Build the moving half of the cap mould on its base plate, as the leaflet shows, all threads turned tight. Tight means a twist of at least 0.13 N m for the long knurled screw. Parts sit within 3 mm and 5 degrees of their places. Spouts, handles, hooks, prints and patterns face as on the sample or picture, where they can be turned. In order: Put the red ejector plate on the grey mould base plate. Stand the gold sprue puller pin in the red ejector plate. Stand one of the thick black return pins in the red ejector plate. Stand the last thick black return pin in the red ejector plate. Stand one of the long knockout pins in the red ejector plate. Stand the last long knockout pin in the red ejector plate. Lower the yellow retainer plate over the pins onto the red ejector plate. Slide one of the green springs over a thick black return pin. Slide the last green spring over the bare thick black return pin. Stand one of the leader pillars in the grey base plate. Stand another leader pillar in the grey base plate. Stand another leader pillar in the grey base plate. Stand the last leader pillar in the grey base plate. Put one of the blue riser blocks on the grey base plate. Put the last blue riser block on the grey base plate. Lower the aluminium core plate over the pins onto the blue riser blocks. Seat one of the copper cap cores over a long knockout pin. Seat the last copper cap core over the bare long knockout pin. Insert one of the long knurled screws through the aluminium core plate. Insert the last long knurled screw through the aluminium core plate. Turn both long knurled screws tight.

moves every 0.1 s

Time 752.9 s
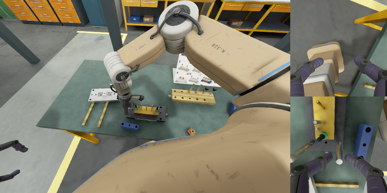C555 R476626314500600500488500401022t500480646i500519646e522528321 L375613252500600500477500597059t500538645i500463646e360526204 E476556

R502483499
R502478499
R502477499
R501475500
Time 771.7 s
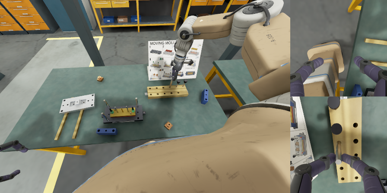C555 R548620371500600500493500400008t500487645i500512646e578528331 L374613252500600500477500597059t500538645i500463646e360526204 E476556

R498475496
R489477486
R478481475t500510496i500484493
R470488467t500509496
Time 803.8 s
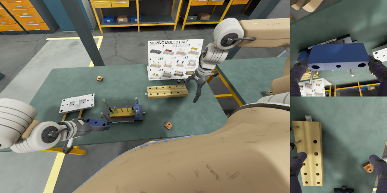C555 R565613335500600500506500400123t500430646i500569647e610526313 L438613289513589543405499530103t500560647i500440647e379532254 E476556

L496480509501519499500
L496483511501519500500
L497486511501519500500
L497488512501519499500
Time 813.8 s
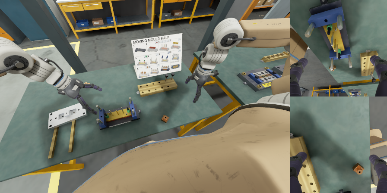C555 R565613335500600500506500400123t500430646i500569647e609526316 L437605316546589503494500600123t500570646i500430647e389526260 E476556

B503530431
B504532427
B505533423
B505533422
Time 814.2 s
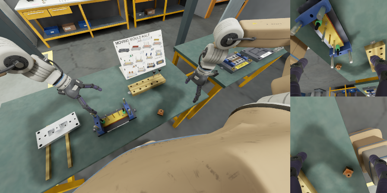C555 R565613335500600500506500400123t500430646i500569647e609526318 L437605316546589503494500600123t500570646i500430647e389526259 E476556

B505535418
B504534420
B504533422
B504533422
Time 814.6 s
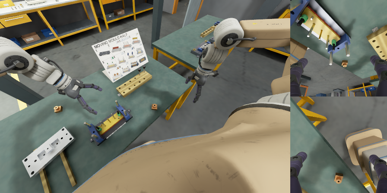C555 R565613335500600500506500400123t500430646i500569647e609526317 L437605316546589503494500600123t500570646i500430647e389526260 E476556

B504532426
B504530430
L499499498 B504528435
B503525443
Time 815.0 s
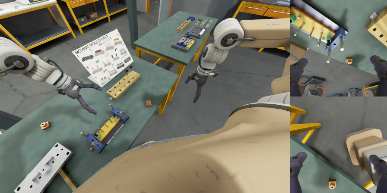C555 R566613335500600500506500400123t500430646i500569647e610526316 L437605316546589503494500600123t500570646i500430647e390526260 E476556

B502522449
B502519456
B502515466
B501511473
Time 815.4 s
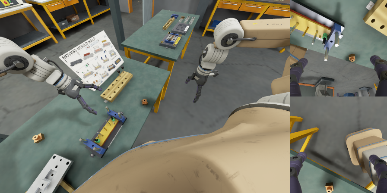C555 R566613335500600500506500400123t500430646i500569647e610527314 L437605316546589503494500600123t500570646i500430647e389526261 E476556

B500507483
B500503492
hold
hold
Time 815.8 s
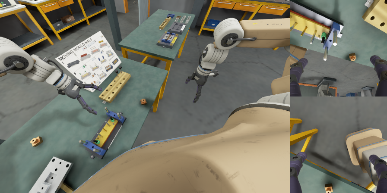C555 R566613335500600500506500400123t500430646i500569647e610526313 L437605316546589503494500600123t500570646i500430647e389526262 E476556

hold
hold
hold
E513500
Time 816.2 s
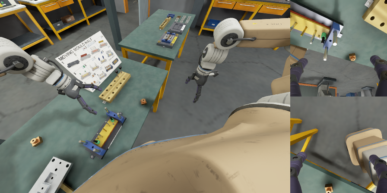C555 R566613335500600500506500400123t500430646i500569647e610526313 L437605316546589503494500600123t500570646i500430647e389526262 E476556

E538499
E571499
E604498
E628498
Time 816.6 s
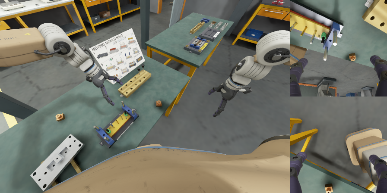C555 R595613308500600500474500403123t500430646i500569647e630527273 L467605331544589488526500597123t500570646i500430647e404526295 E494556

E639498
E637498
E621498
E593499
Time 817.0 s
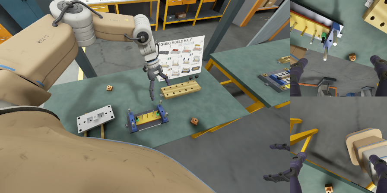C555 R621613242500600500426500433123t500430646i500569647e632527194 L526605331531589466574500567123t500570646i500430647e453527335 E527555

E558499
hold
hold
hold
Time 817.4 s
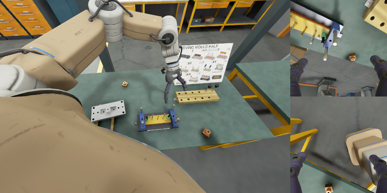C554 R621613224500600500417500444123t500430646i500569647e625527174 L540605326526589462583500556123t500570646i500430647e469527340 E535555

hold
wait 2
L488498499501497501500
L476499499502492502500t500496501i500505501
L462503499504488502500t500499500i500499500
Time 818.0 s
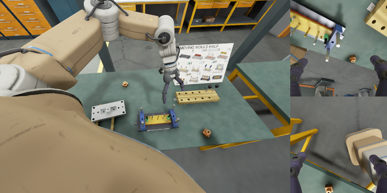C554 R621613224500600500417500444123t500430646i500569647e625527174 L535605326526590465580500560122t500570646i500431647e463527342 E535555

L452508498504485504500t500496501i500505501
L449511498504484505500t500502499i500498499
L447512497504483505500i500499499
L448513497504483506500t500502499
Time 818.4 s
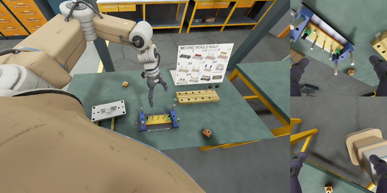C554 R622613224500600500417500444123t500430646i500569647e625527174 L515610326528593478563499578120t500569646i500432647e443530346 E535555

L446514498504483507500
L448514498503483506500e465502496
L446515498503482507500
L447515498502483507500
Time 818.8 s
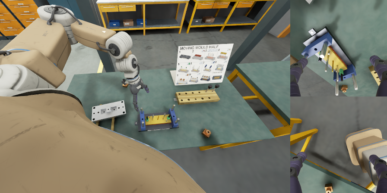C554 R622614224500600500417500444123t500430646i500569647e625527175 L492617326524597491540499592122t500569646i500431647e426532345 E535555

L447515498502483507500
L448515498502483507500
L449515498501483507500
L449516499500483507500
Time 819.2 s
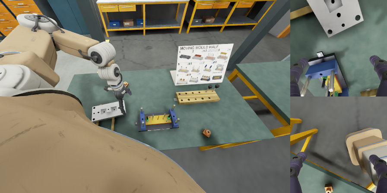C554 R622614224500600500417500444123t500430646i500569647e626527175 L469625326515599498514499599122t500569646i500431647e410536339 E535555

L449516499500483507500
L450516499500483507500
L454516498500485507500
L461514499500487506500
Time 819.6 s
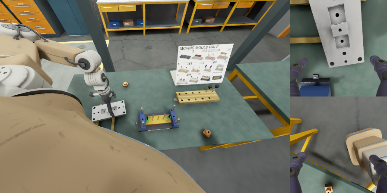C554 R622614224500600500417500444123t500430646i500569647e626527175 L447632326505600501489500599122t500569646i500431647e396539330 E535555

L468512500500489505500
L478510499500493503500
L486508499500496502500
L493504499500498501500
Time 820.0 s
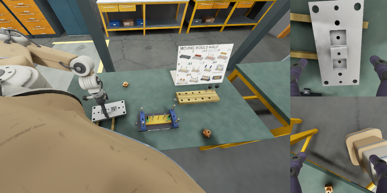C554 R622614224500600500417500444123t500430646i500569647e626527175 L437637326500600501477499597122t500569646i500431647e391539326 E535555

hold
L500499499
hold
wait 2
L501499499
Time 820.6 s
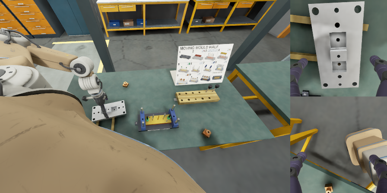C554 R622614224500600500417500444123t500430646i500569647e626527175 L436638326500600501477499597122t500569646i500431647e391539326 E535555

hold
L501499499
hold
hold
hold
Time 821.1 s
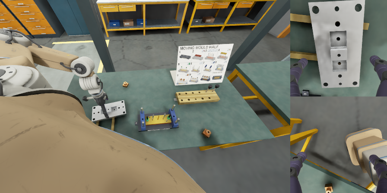C554 R622614224500600500417500444123t500430646i500569647e626527175 L437638326500600501477499597122t500569646i500431647e391539326 E535555

L499509500
L498518501
L498518500
L500514499
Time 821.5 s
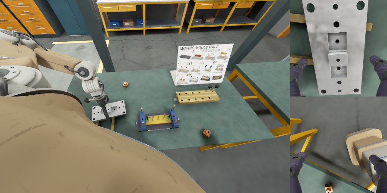C554 R622614224500600500417500444123t500430646i500569647e626527175 L437644327500600501477499597122t500569646i500431647e393541328 E535555

L499513499500500500500
L499512500
L499506499
hold
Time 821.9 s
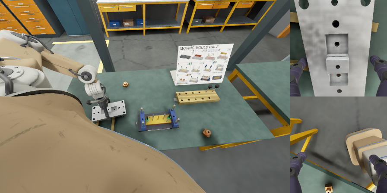C554 R622614224500600500417500444123t500430646i500569647e626527175 L437649327500600500477500597122t500569646i500431647e395543329 E535555

hold
L500499499
Lt500494500i500505500
hold
Lt500495500i500505500
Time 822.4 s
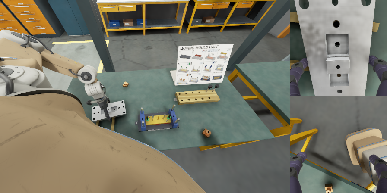C554 R622614224500600500417500444123t500430646i500569647e626527175 L437649326500600500477500597110t500563646i500436647e395543329 E535555

Lt500498500i500505500
Lt500499500i500505500
Lt500498500i500505500
Lt500497500i500499500
Lt500501500i500502500
Lt500487502i500524502
Lt500471501i500547497
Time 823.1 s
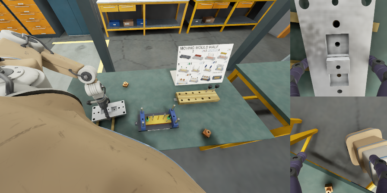C554 R622614224500600500417500444123t500430646i500569647e626527175 L437649326500600500477500597106t500562646i500439646e395543329 E535555

Lt500459498i500562490
hold
Lt500458496i500561488
hold
L500495500
L500489499
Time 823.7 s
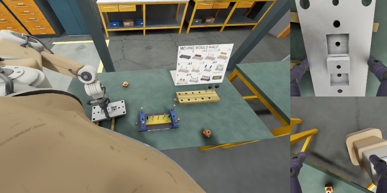C554 R622614224500600500417500444123t500430646i500569647e626527175 L437649327500600500477500597103t500560646i500441647e395543329 E535555

L500483499
L500480499
L500482499
hold
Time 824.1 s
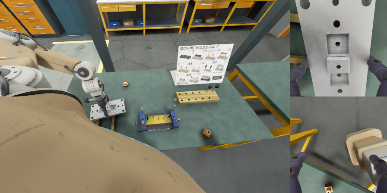C554 R622614224500600500417500444123t500430646i500569647e626527175 L437643327500600501477499597103t500560646i500441647e393541327 E535555

hold
hold
L502486499
L505475501
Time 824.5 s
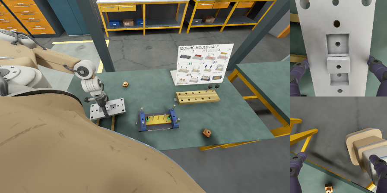C554 R622614224500600500417500444123t500430646i500569647e626527174 L437641326500600500477500597103t500560646i500441647e393540327 E535555

L514465505
L522461507
L531460509
Re500500500 L538462509e535484526
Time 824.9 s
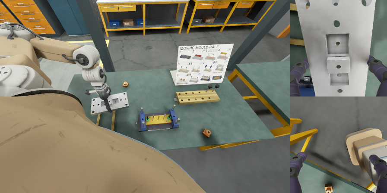C554 R622614224500600500417500444123t500430646i500569647e626527175 L446626330500600501477499597103t500560646i500441647e398537331 E535555

L542467506499501500500e542473527
L545470502e548465525
L547474495500502500500e553467521
L546481489500503500500e554478515
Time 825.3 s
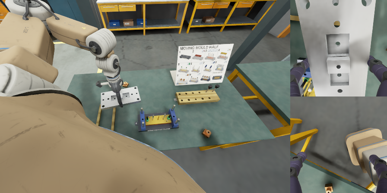C554 R622614224500600500417500444123t500430646i500569647e626527174 L465615331500600500478500598103t500560646i500441647e418525341 E535555

L548486484500504499500e557484510
L548490481500504499500e558489506
L547494478500504499500e558494502
L546496477500504499500e556498498
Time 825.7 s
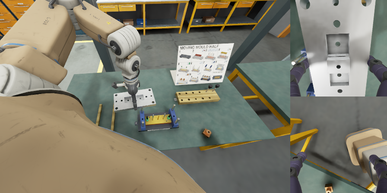C554 R622613224500600500417500444123t500430646i500569647e625526174 L486611323500600500483499599103t500560646i500441647e443519344 E535555

L545498478500504499500e554499493
L545499478500504499500e552500489
L543499479500503499500e547503487
L540500481500503499500e542502485
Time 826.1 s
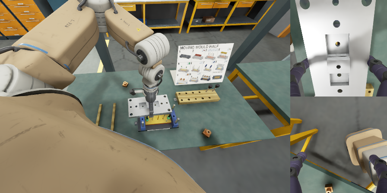C554 R622613224500600500417500444123t500430646i500569647e625526174 L506612313500600501489499599103t500560646i500441647e466520340 E535555

L533500485500503499500e533502486
L525501488e525503488
L514503493e514503493
L506505497e508505496
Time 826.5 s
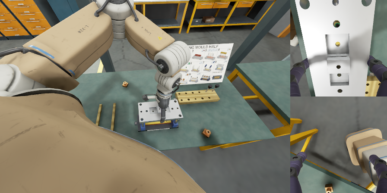C554 R621613224500600500417500444123t500430646i500569647e625526175 L517615308500600501491499600103t500560646i500441647e478522335 E535555

Le502503499
hold
L498496499
hold
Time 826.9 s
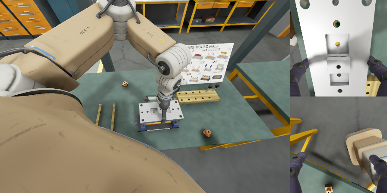C554 R621613224500600500417500444123t500430646i500569647e625526174 L518616307500600501491499600103t500560646i500441647e479522334 E535555

hold
hold
L497496500
hold
hold
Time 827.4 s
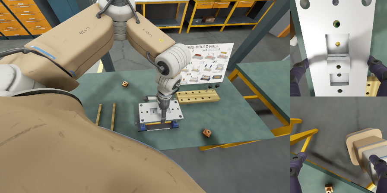C554 R621613224500600500417500444123t500430646i500569647e625526174 L518616307500600501491499600103t500560646i500441647e478522335 E535555

hold
L498499500500501500500
L498501500
L498502501
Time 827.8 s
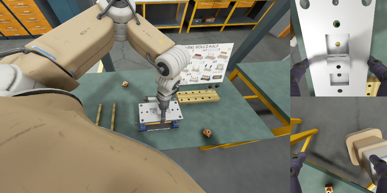C554 R621613224500600500417500444123t500430646i500569647e625526174 L518617308500600500492500600103t500560646i500441647e478523335 E535555

L498502501
L498502500
L499501499
L499501499
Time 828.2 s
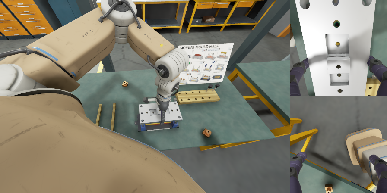C554 R621613224500600500417500444123t500430646i500569647e625526174 L518620308500600501492500600103t500560646i500441647e479525335 E535555

L498502500
L498502500
L498501500
L498499500500500500500
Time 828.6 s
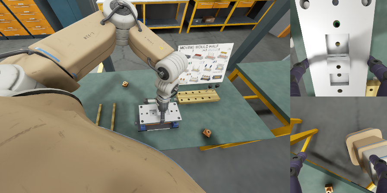C554 R621613224500600500417500444123t500430646i500569647e625526174 L517622308500600500492500600103t500560646i500441647e479527335 E535555

hold
hold
L499504499
L499511500
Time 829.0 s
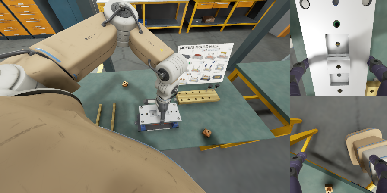C554 R621613224500600500417500444123t500430646i500569647e625526175 L517624308500600500492500600103t500560646i500441647e479528335 E535555

L498510500
L499506500
L498505499
L498504500
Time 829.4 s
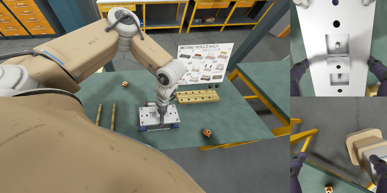C554 R621613224500600500417500444123t500430646i500569647e625526174 L517629308500600500492500600103t500560646i500441647e480532335 E535555

L499501500
hold
hold
hold
L498502499
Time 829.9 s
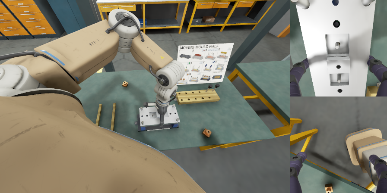C554 R621613224500600500417500444123t500430646i500569647e625526174 L518630308500600500492500600103t500560646i500441647e480533335 E535555

L498508499
L499508500
L499504500
L498501500
